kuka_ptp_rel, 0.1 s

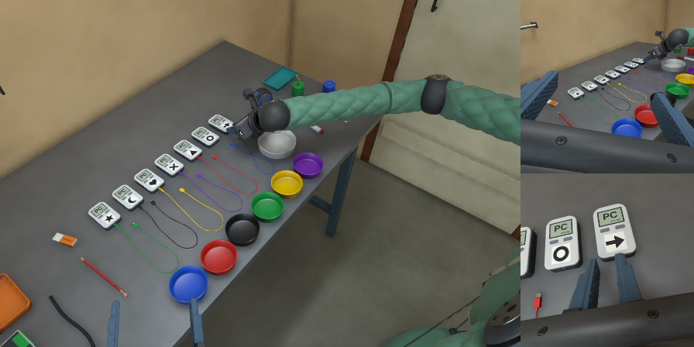R joints 72 15 -79 85 28 -68 -116, 961 141 40, 76 15 -64, 20 -98 0, 20. L joints 14 24 61 126 90 -96 133, 499 633 264, 88 -47 -7, -47 -82 -34, 110. Torso joints 562. Camera 207 656 869, 50 -42 -76, -64 -77 -1

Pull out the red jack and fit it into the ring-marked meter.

R: PTP_REL {A1 -0.14, A2 -1.78, A3 -0.37, A4 -0.64, A5 -1.96, A6 -0.16, A7 1.35}
